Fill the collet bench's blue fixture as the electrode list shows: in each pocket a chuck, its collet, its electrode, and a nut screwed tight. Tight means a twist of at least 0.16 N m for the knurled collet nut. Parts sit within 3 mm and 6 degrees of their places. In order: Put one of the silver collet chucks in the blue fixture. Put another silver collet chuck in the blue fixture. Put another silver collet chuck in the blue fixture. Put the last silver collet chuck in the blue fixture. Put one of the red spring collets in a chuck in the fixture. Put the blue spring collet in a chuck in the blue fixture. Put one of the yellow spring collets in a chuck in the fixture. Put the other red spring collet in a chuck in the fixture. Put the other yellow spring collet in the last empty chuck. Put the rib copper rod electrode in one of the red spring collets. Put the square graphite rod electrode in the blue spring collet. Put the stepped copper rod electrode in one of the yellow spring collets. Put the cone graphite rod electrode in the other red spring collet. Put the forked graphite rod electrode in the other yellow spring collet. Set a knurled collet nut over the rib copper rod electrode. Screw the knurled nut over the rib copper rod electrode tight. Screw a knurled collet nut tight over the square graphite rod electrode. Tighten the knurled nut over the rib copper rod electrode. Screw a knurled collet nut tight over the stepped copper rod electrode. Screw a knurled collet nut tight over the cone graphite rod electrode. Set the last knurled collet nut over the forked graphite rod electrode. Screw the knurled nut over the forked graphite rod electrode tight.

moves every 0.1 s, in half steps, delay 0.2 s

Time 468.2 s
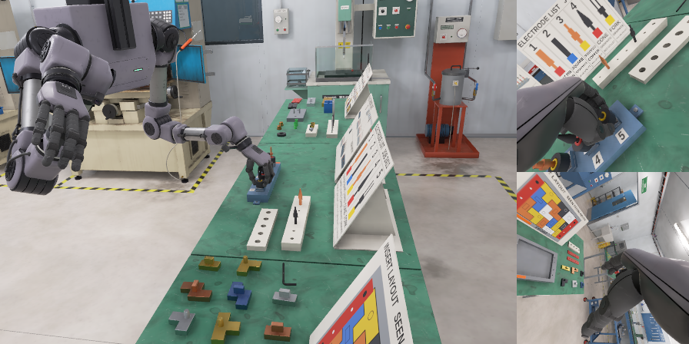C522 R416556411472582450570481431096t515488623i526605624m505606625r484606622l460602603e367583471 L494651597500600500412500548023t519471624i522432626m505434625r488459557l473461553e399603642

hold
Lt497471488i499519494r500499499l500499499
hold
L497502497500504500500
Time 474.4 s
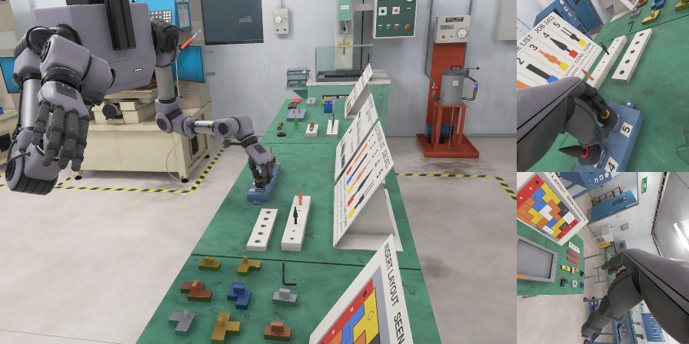C522 R416556411472582450570481431096t515488623i526605624m505606625r484606622l460602603e366583471 L495651598500600500430500572024t510472623i523428626m505436624r488458556l472460551e406602652

Lt504510501i501493500m500489501r500501504l500501504
Lt505513501m500486501r500502506l501502505
Lt503508501i500498500r500501508l501502506
Lt501502500m500497500r500501506l500501504
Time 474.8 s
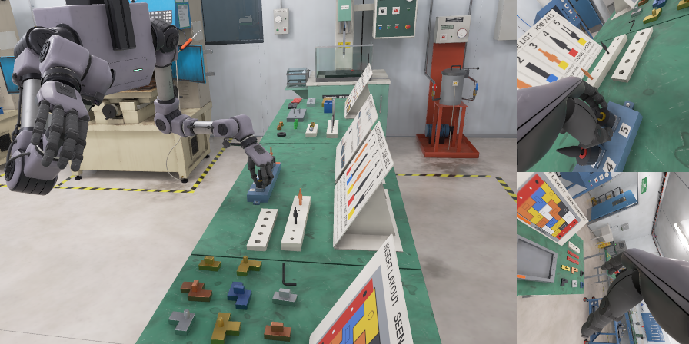C522 R416556411472582450570481431096t515488623i526605624m505606625r484606622l460602603e366583471 L494651597500600501430500571042t514480624i523422626m505426625r488459559l473461554e406602651

Li500502499m500502500l500500503
Ll500500502
L500500500500492500500t500498501i500502500m500500501r500500501
L500500500500458500500t500497500i500503500m500503500
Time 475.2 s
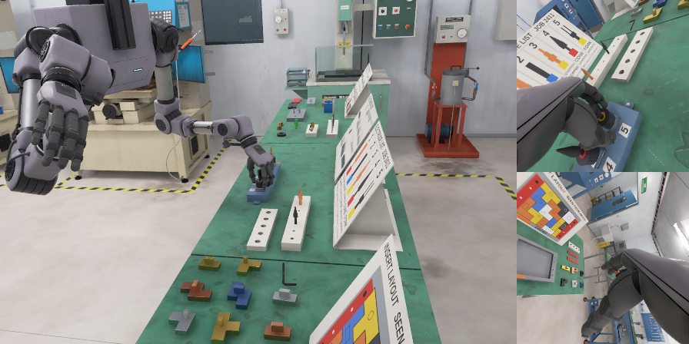C522 R416556411472582450570481431096t515488623i526605624m505606625r484606622l460602603e367583471 L494651597500600501430500571044t515483624i523423625m505423625r489460565l473462559e406602651

L499500499500422500500t500496500i500501500m500502500
L497500494500402500500t501484497i499507499m500508498r500499498l500500498
L499500496500406500500t500498500i500502500m500502500r500499500l500500501
L501498499500444497500t500498501i500504501m500504501r500500501l500500501
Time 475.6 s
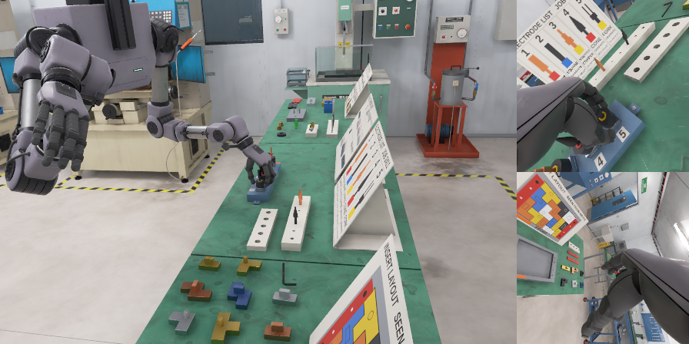C522 R416556411472582450570481431096t515488623i526605624m505606625r484606622l460602603e366583471 L494651597499600500405499530036t515477624i523426625m505426625r489460566l473462559e397604636

L501500501t499506501i500503501m500503501l500500501
Li500504500m500504500
L500502500501502501500i499506500m500505500
L499502499501504501500t500501500i500502500m500505500
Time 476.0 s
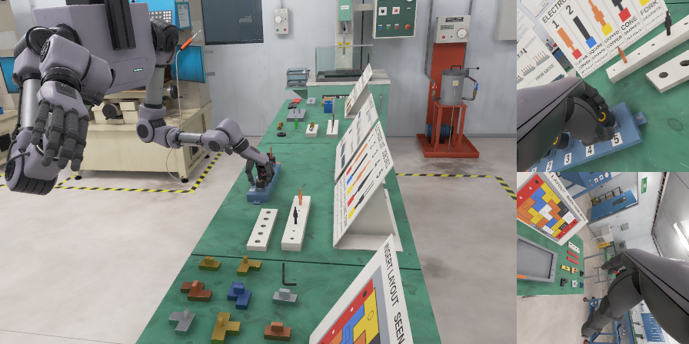C522 R416556411472582450570481431096t515488623i526605624m505606625r484606622l460602603e367583471 L494651597500600500400500506032t515478624i522431626m505431625r489460567l473462560e394604628

L499500499500504500500t501491499i500504499m500503499r500500499
Lt502477494i499510496m500509496r500500497l500500498
L497502500500502500500t503466488i499517494m500514493
Lt503468487i499518494m500516493r500500497l500500497
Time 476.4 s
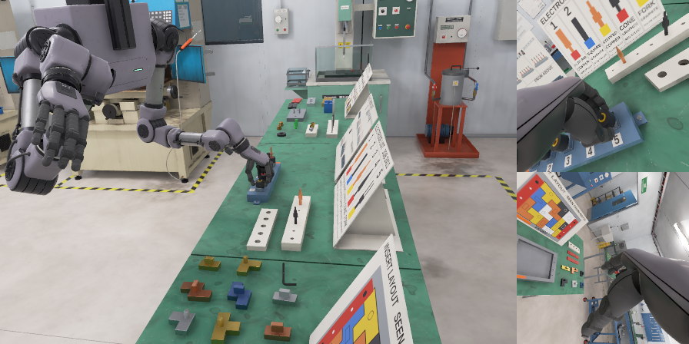C522 R416556411472582450570481431096t515488623i526605624m505606625r484606622l460602603e367583471 L494651597500600500400500508026t515474624i522433625m505433625r489460566l473462559e394604628

Lt502475492i499515496m500514495r500500497
L500500500500502500500t502479493i499514496m500513495r500500497l500500498
L500500500500516500500r500500497l500500498
L499500499500530500500t502478493r500500497l500500498
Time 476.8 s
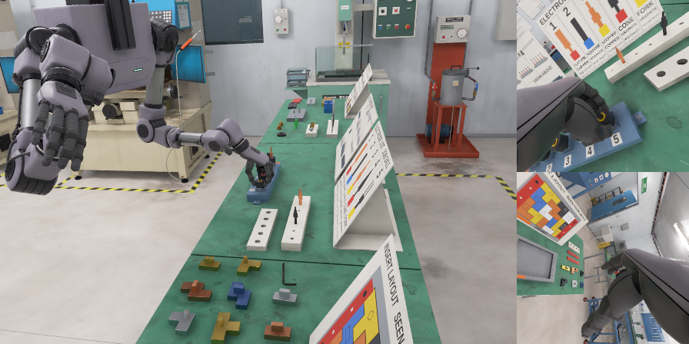C522 R416556411472582450570481431096t515488623i526605624m505606625r484606622l460602603e367583471 L494652597500600500400500509024t515473624i522433625m505433625r489460562l473462556e394604628

L499500499500536500500t502474491i499515496m500514495l500500498
L497500497500536500500t501471489i499517495m500515494r500499497l500499498
L496500496500522500500t500468487i498519494m500516493l500499498
Ll500499498
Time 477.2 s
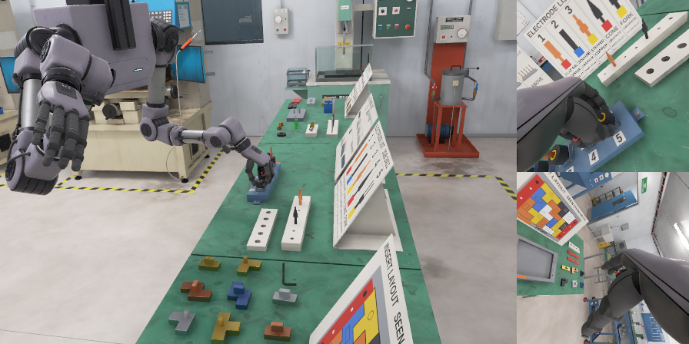C522 R416556411472582450570481431096t515488623i526605624m505606625r484606622l460602603e367583471 L494651597500600501405500533024t518472624i522433625m505434625r489460558l473462554e396604635

L497500497499502501500r500499499l500499498
Lt498469487
hold
L497500497500504500500t497469487r500499499l500499499
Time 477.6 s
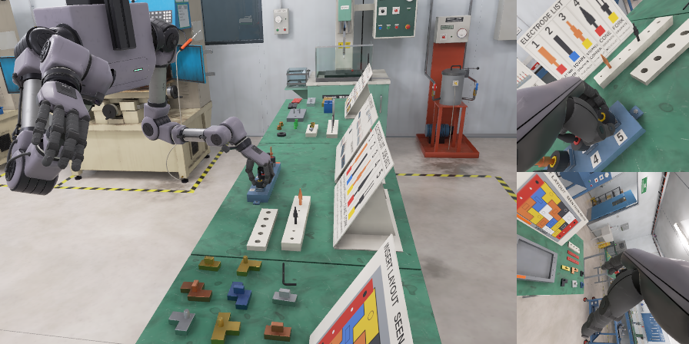C522 R416556411472582450570481431096t515488623i526605624m505606625r484606622l460602603e367583471 L494651597500600500406500535023t519472624i522433625m505434625r488458557l472461551e397604636

L496500496500518500500
L496500496499532501500
L496502496499538501500
L496500499500536500500
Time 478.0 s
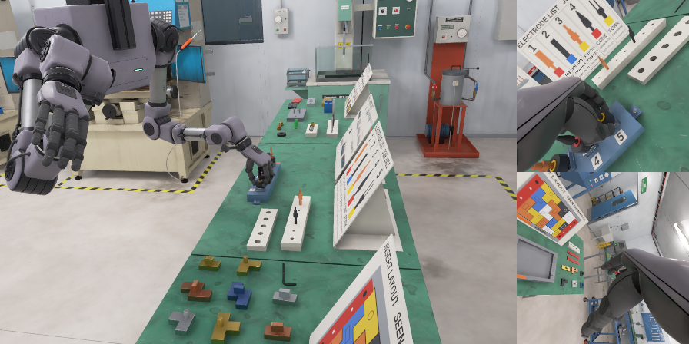C522 R416556411472582450570481431096t515488623i526605624m505606625r484606622l460602603e367583471 L494651596500600500411500546023t518472624i522435625m505433625r488457556l472460550e398604640

L496500499500524500500t496469487i499516494m500519492
hold
hold
Li499512496
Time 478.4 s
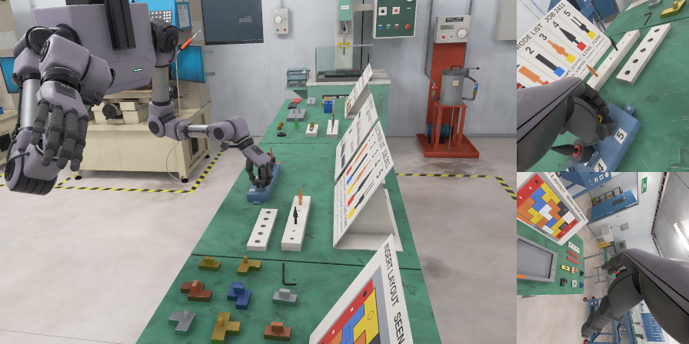C522 R416556411472582450570481431096t515488623i526605624m505606625r484606622l460602603e366583471 L493652595500600500420500560020t516471623i522438624m505433625r488457556l472460550e401603644

Li500507498m500520491
L503500506501498501500t498479492i500504499m500516494
L504502507501490501500t499493498i500502499m500506498
L506502508500484500500t500501500i500500499m500501500
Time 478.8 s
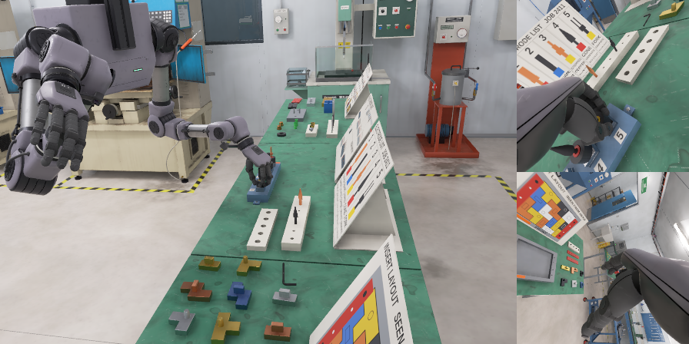C522 R416556411472582450570481431096t515488623i526605624m505606625r484606622l460602603e367583471 L493651595500600500420500560017t516469623i521442623m505432625r488457556l472460550e401603644

L504502510501482499500m500499500
L506500511503484500500i500499500
Lt500500499m500499500
Lt500503500i500497501m500498500
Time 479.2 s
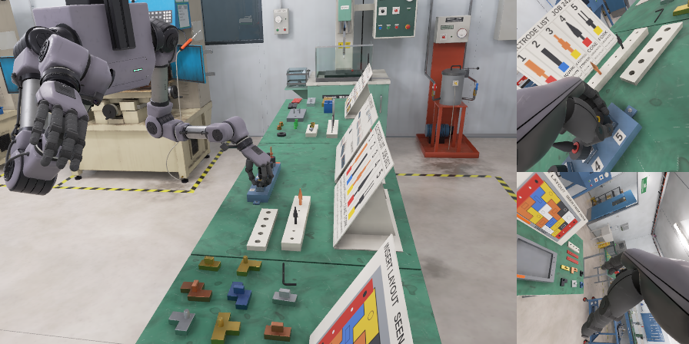C522 R415556411472582449570481431096t515488623i526605624m505606625r484606622l460602603e366583471 L493651595500600499414500550020t516471623i522441622m505430626r488457556l472460550e399603642

Lt500509501i501489502m500494500r500501503l500501503
Lt500511501i502481502m500491499r500501505l501502505
Li502479502m500494499r500501505l501503506
L501500504500498500500t499505501i501485501m500498500r500501506l500502505
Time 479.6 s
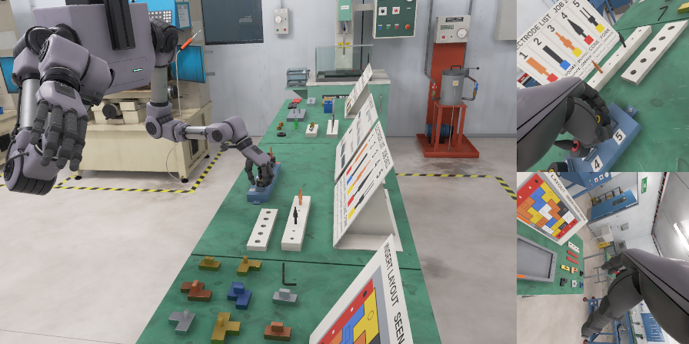C522 R416556411472582450570481431096t515488623i526605624m505606625r484606622l460602603e367583471 L494651597500600500413500549035t516478624i522431624m505424626r488458558l473461553e400604642

Li500498501m500502501r500501505l500500504
L500500500i500504500m500502500r500501504
Lr500501503l500500502
hold
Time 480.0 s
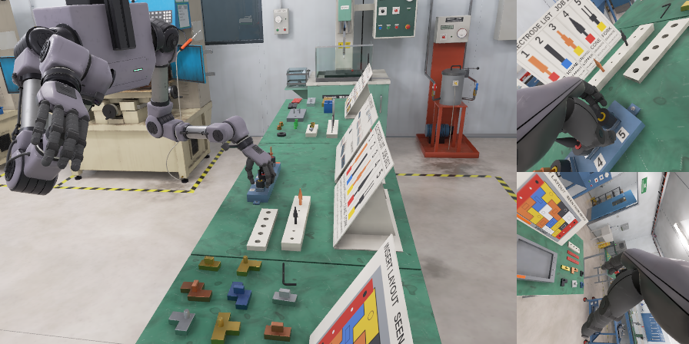C522 R416556411472582450570481431096t515488623i526605624m505606625r484606622l460602603e367583471 L494651597500600500413500549046t515483624i523421626m505423626r489459565l473462558e400603642

L500490500
L500476500
L500454500
L500434500
